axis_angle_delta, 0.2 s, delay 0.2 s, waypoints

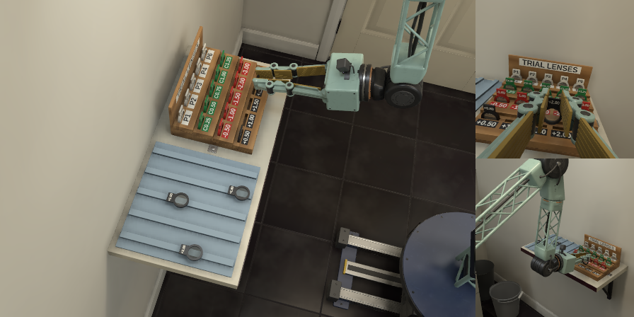R 854 -75 97, 96 2 -27, 2 -100 0, 22. Base. Camera 784 750 1146, 7 -48 -87, -97 -24 6

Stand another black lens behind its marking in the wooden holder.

position: 0.6 -2.4 -2.2; rotation: 0.00 -0.99 -0.12 12.5; gripper: 1.3
base: 0.0 0.0 0.0
